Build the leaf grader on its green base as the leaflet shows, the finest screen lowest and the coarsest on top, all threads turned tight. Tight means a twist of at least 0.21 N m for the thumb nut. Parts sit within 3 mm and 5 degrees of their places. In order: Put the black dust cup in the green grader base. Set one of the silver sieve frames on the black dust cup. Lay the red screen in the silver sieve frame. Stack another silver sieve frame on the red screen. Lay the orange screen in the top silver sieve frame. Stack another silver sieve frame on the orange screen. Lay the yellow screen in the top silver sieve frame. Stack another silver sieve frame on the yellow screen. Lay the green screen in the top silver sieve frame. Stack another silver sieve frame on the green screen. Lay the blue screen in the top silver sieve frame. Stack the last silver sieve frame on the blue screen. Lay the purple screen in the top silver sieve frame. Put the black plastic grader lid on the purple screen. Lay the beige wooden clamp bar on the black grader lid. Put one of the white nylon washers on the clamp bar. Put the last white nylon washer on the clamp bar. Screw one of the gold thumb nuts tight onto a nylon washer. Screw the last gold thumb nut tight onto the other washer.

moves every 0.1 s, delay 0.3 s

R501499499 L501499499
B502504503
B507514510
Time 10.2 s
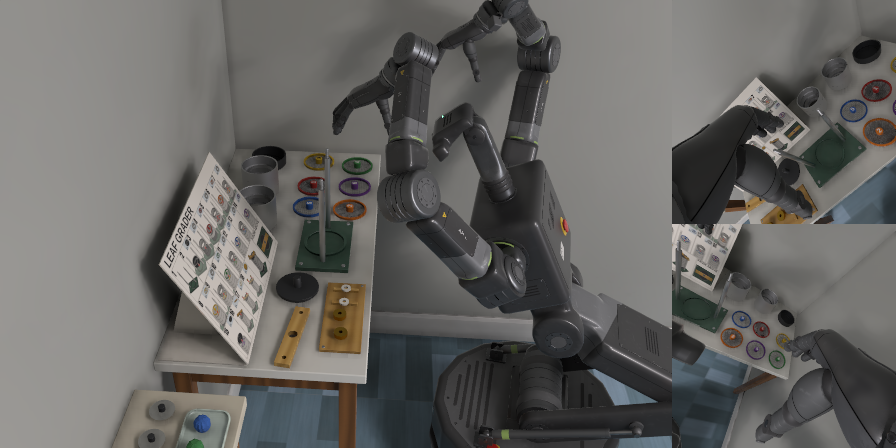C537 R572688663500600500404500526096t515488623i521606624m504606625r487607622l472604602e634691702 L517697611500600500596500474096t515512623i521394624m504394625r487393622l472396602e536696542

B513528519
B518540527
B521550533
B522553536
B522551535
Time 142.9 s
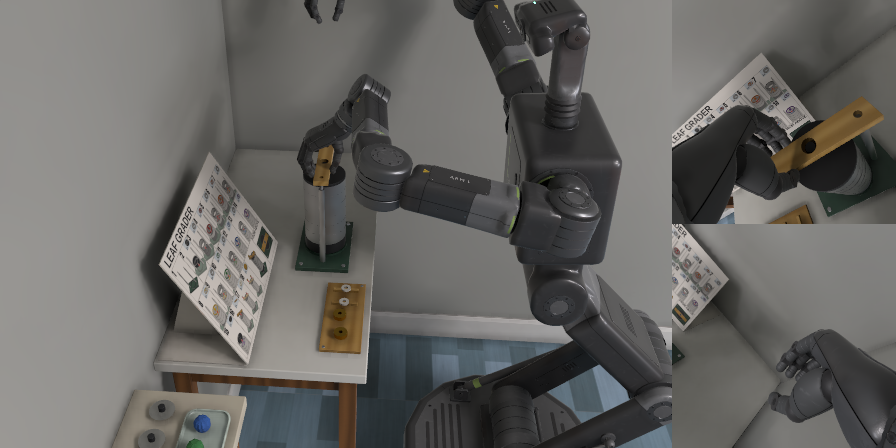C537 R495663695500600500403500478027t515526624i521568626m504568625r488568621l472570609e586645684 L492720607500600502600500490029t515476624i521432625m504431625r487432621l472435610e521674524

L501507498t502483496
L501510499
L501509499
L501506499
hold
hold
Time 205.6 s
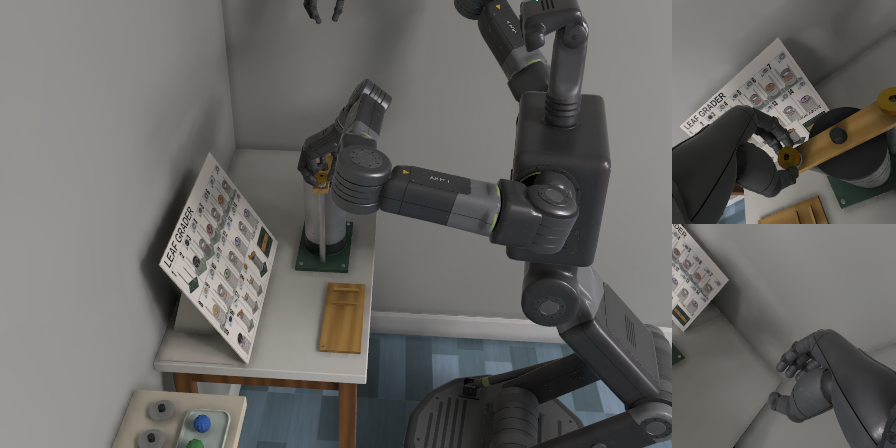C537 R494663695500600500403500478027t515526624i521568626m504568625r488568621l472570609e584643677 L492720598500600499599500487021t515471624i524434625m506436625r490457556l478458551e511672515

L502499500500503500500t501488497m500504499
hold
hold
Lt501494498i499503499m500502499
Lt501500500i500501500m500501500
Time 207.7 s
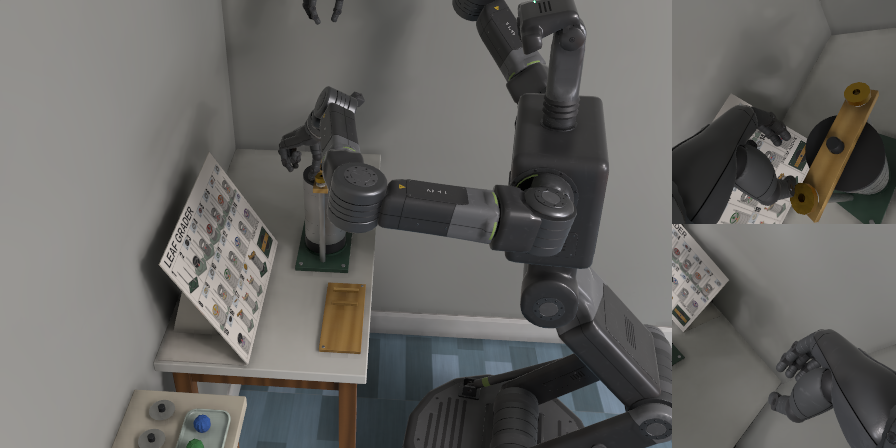C537 R494663695500600500403500478027t515526624i521568626m504568625r488568621l472570609e584643677 L482720606500600500579500439043t509479622i524421625m506421626r490459564l478460558e510676511

L505499481t499506501r500500501
L499499481t495505500
L492499485t494503500
L486499489t492501500
L483499496t492498499
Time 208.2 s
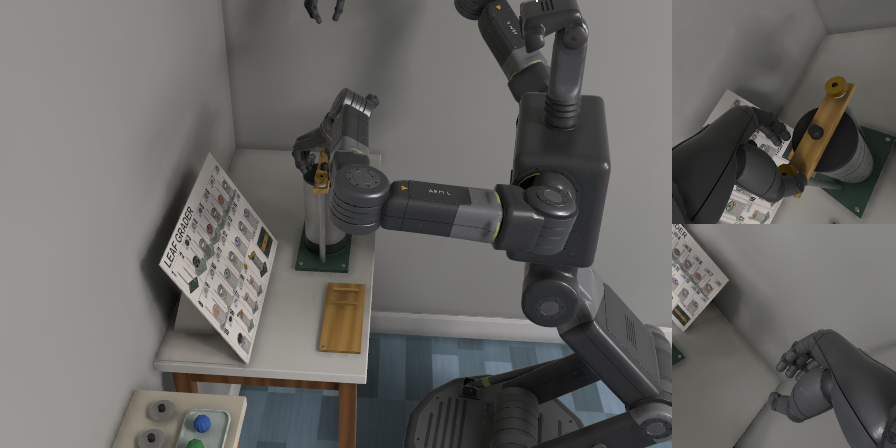C537 R494663695500600500403500478027t515526624i521568626m504568625r488568621l472570609e584643677 L489720602500600500580500440049t521485625i524421625m507421626r490460566l479460559e510675508

L482499502t493495499
L487499510t496493499
L493499516t500492500
L503499517t502495500
L510498515t505495501e501495513
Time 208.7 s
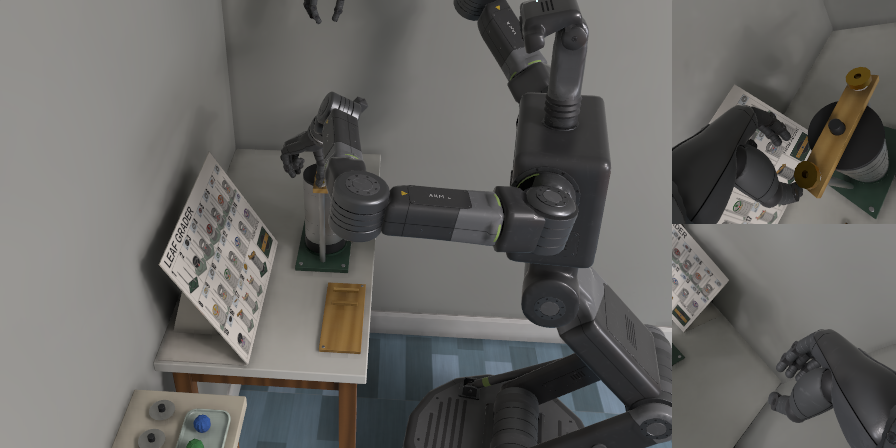C537 R494663695500600500403500478027t515526624i521568626m504568625r488568621l472570609e584643677 L482720600500600500580500440053t511489624i524421625m507421626r490460566l479460559e510677505

L517499510t508498501
L521499504t510503501
L520501495t510508501
L516501487t507513501
L507500480t502513501
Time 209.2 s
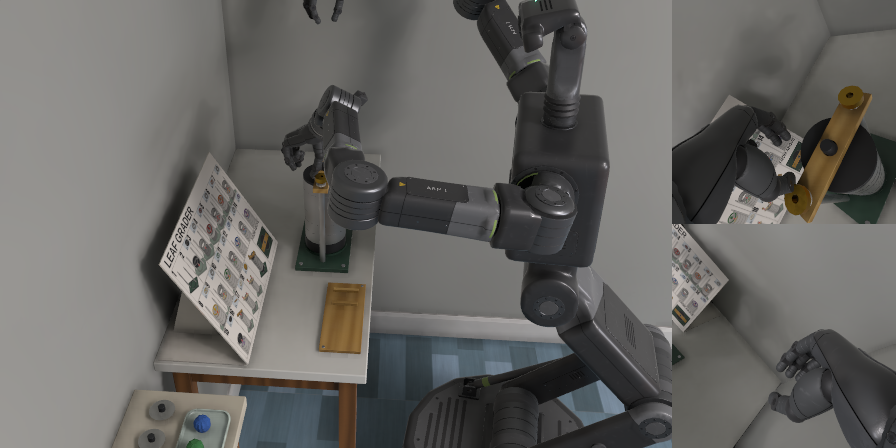C537 R494663695500600500403500478027t515526624i521568626m504568625r488568621l472570609e585643677 L484720607500600500580500439039t510475623i524421625m507420626r490460566l479460559e510675512

L500500479t499511501
L492499483t497506500
L487499489t496502500
L485499498t496497500
L485499504t496494500
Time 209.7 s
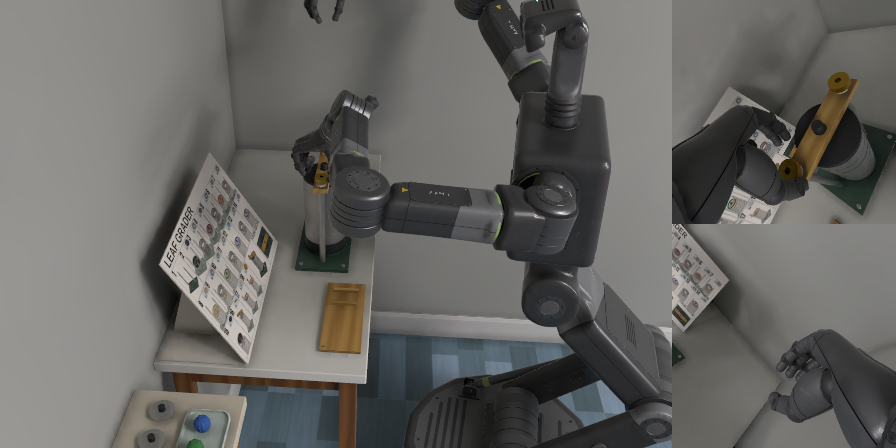C537 R494663695500600500403500478027t515526624i521568626m504568625r488568621l472570609e584643677 L489720600500600500580500440054t520489625i524421625m507421626r490460566l479460559e510675506

L489499511t497492500
L494499515t500490500
L502499517t503489500
L510499517t507491500
L517499512t510494500e501494509
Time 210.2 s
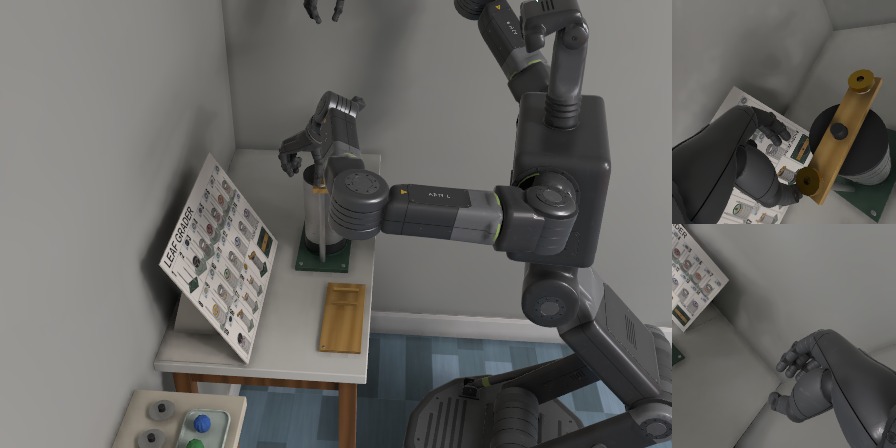C537 R494663695500600500403500478027t515526624i521568626m504568625r488568621l472570609e584643677 L482720601500600500580500440056t509492624i524421625m507420626r490460566l479460559e510677507

L521499505t511501501e501494502
L521500495t509507501
L516500487t505510501
L508500481t501511501
L501499481t498507501
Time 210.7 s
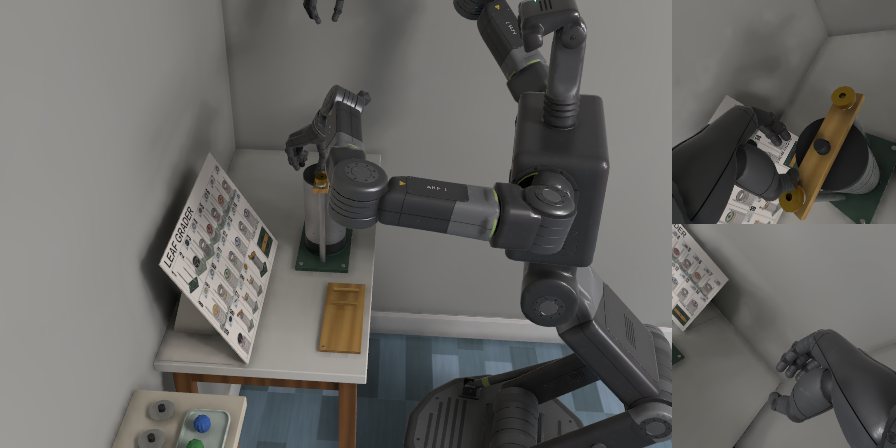C537 R494663695500600499403500478027t515526624i521568626m504568625r488568621l472570609e585643677 L486720607500600500579500439040t517475623i524421625m507420626r490460566l479460559e510675512

L498500487t495505501
Lt494502500
Lt495500500
Lt496499500
Lt497498500
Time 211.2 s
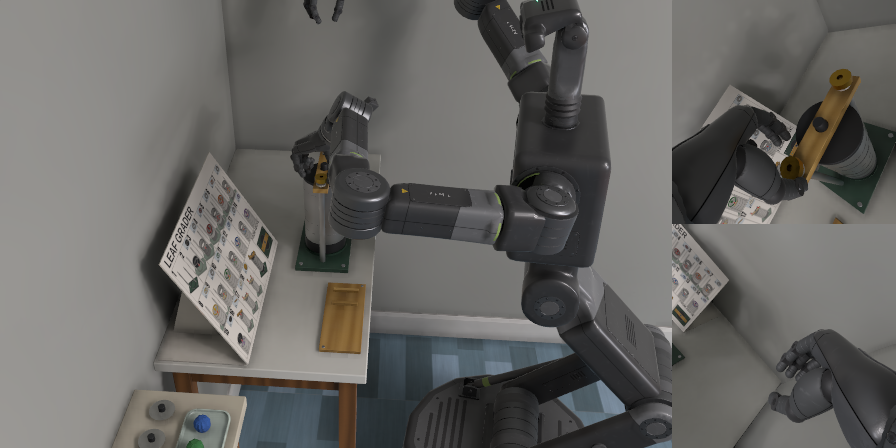C537 R494663694500600500403500478027t515526624i521568626m504568625r488568621l472570609e584643677 L489721600500600500580500440053t518489625i524421625m507420626r490460566l479460559e510675505

L497498497t498497500
L491498493
L486499494t500496499
L483499499
L485499507t500493499
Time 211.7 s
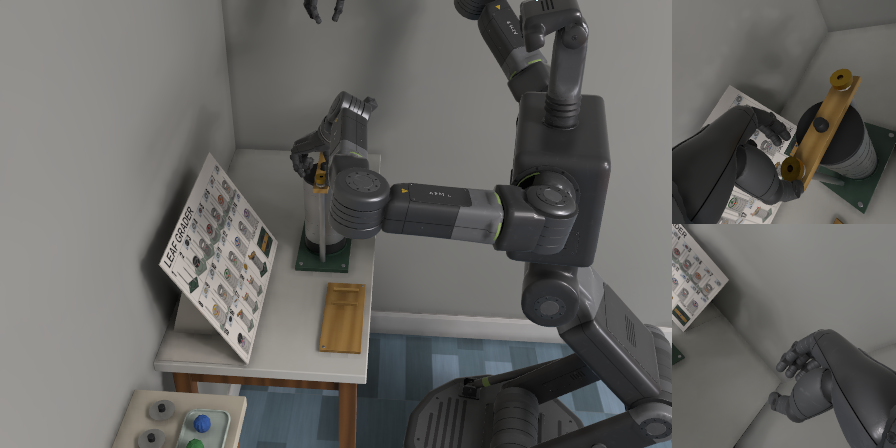C537 R494663695500600500403500478027t515526624i521568626m504568625r488568621l472570609e584643677 L488720600500600500580500440053t514489625i524421625m507420626r490460566l479460559e510675505

L490499514t501492500
L498499517t503494500
L506499517t506494500
L514499513t508496500
L520500507t508501501
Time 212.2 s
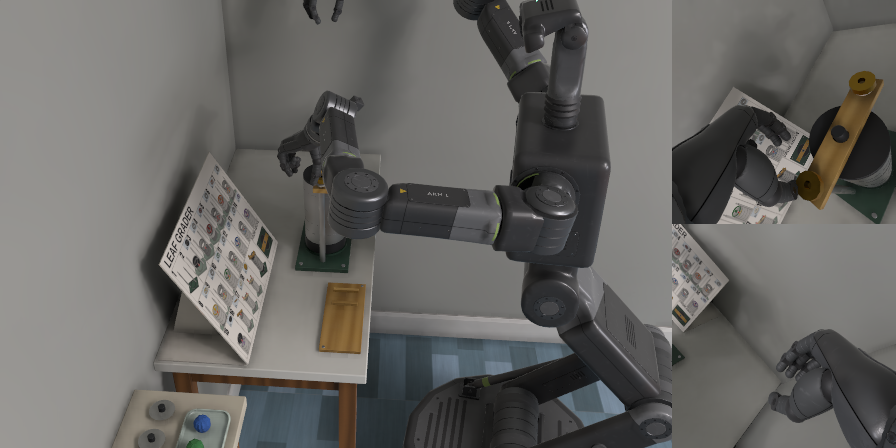C537 R494663695500600500403500478027t515526624i521568626m504568625r488568621l472570609e584643677 L481721602500600500580500440051t510486624i524421625m507420626r490460566l479460559e510677507

L521500498t508506501e500497498
L518500490t505510501e500497492
L511500483t502511501e500498487
L503499481t498510501e501498483
L495499482t497506501
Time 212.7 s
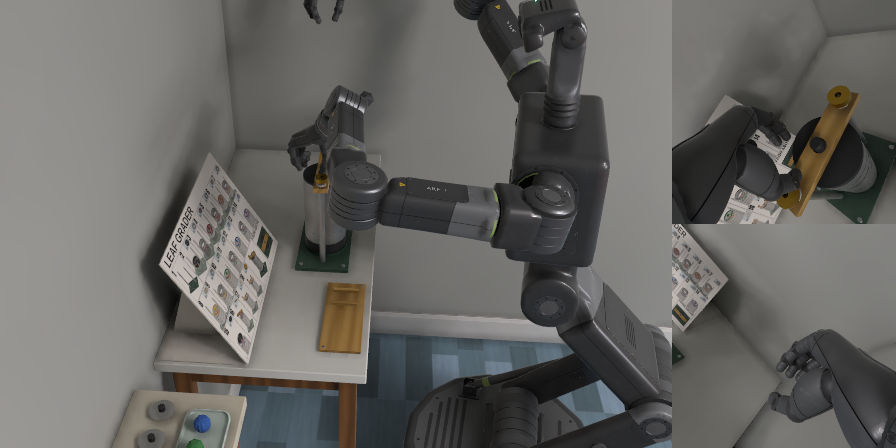C537 R494664695500600500402500478027t515526624i521568626m504568625r488568621l472570609e585643677 L488720607500600500579500439041t519477623i524421625m507420626r490460566l479460559e510676512

L489499486t495503500
L486501493t495500500
L484500501t496498500
L486499508t497496500
L490498513t498492500
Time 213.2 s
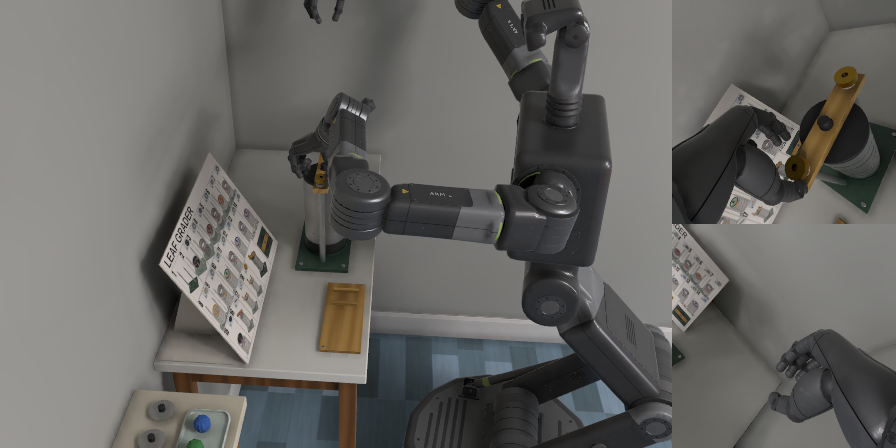C537 R494663695500600500403500478027t515526624i521568626m504568625r488568621l472570609e585642677 L486721599500600500580500440055t517491625i524421625m507420626r490460566l479460559e510675504

L498498516t501490500
L506498517t505489500
L514498515t508491500
L521499509t511496500
L522500500t511503501
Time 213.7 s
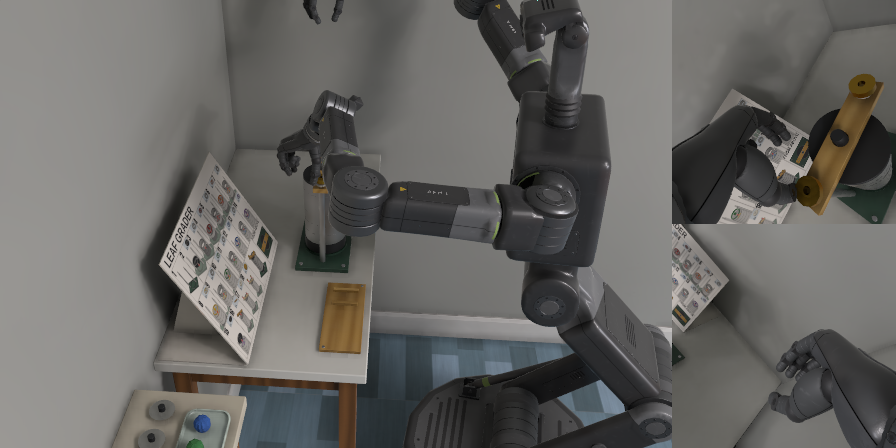C537 R494663694500600500403500478027t515526624i521568626m504568625r488568621l472570609e584642677 L481721603500600500580500440052t507488624i524421625m507420626r490460566l479460559e510676509

L520500491t509509502
L512500484t504512502
L504500480t500512501e500498484
L496499482t497509500
L489499486t495505500
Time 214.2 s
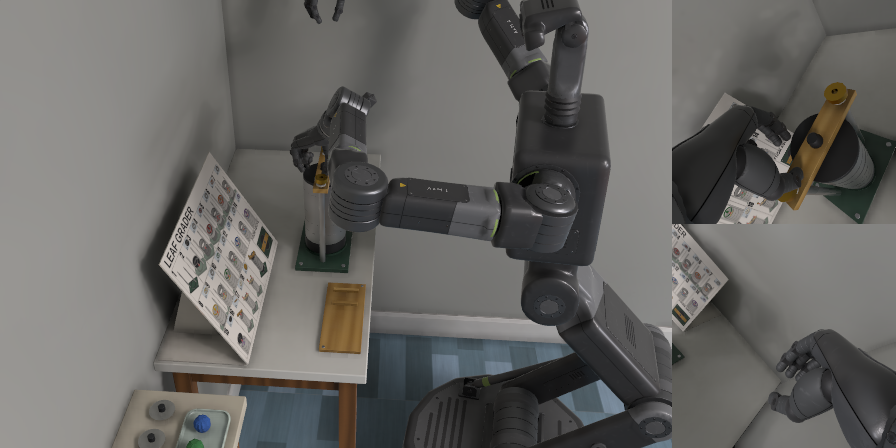C537 R495663695500600499402500478027t515526624i521568626m504568625r488568621l472570609e585642678 L489721605500600500580500439042t521478624i524421625m507420626r490460566l479460559e510676511

L485498493t494502500
L484499500t494498500
L487499508t496495500
L491499514t498493500
L498499517t500491500
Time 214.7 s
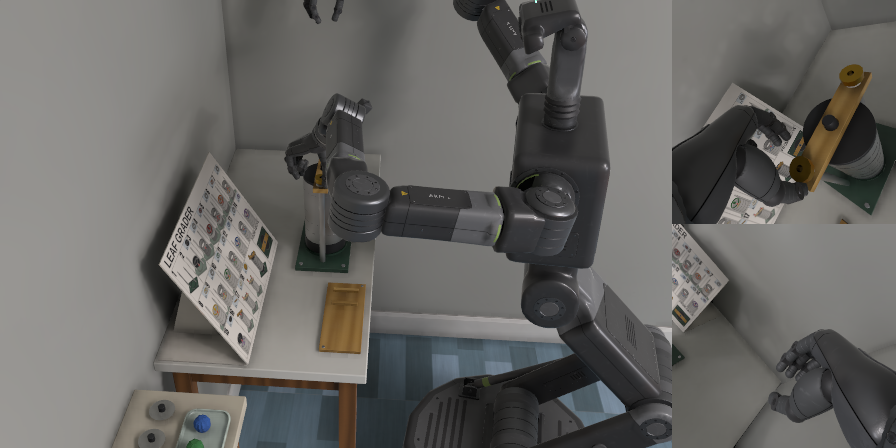C537 R494663695500600500403500478027t515526624i521568626m504568625r488568621l472570609e584643677 L485721599500600500580500440057t517493625i524421625m507420626r490460566l479460559e510676504

L506499517t504490500
L514499514t508491500
L521499509t511495500
L523500501t512502501
L520501492t510509502e501495492
